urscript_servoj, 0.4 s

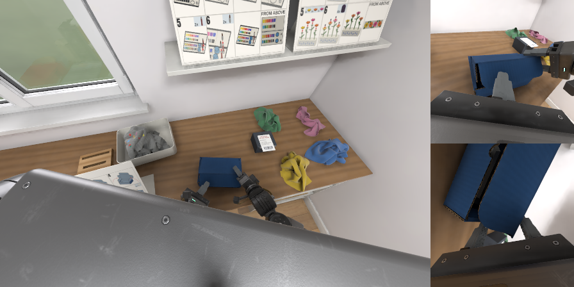R joints 6 28 -71 111 30 -37 -101, 398 -51 113, 72 45 -53, 15 65 74, 64. L joints -39 9 -34 120 19 -10 -12, 292 93 149, 88 -28 -37, -30 -95 0, 0. Torso joints 926. Base. Head 12 58. Camera 116 14 808, 52 11 -85, 21 -98 0
servoj([0.1018, 0.4908, -1.2459, 1.9312, 0.5322, -0.6467, -1.7620]) # right
rq_move(107) # right
servoj([-0.6820, 0.1600, -0.5897, 2.0933, 0.3324, -0.1820, -0.2048]) # left
rq_move(255) # left
set_torso([0.926])
set_base([0.000, 0.000, 0.0000])
set_head([0.2090, 1.0121])

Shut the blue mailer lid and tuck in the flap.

servoj([0.1050, 0.4891, -1.2454, 1.9238, 0.5230, -0.6548, -1.7515]) # right
servoj([-0.5789, 0.0189, -0.6272, 1.9143, 0.3415, -0.1483, -0.2595]) # left
set_base([0.000, 0.000, 0.0001])
set_head([0.2110, 1.0094])
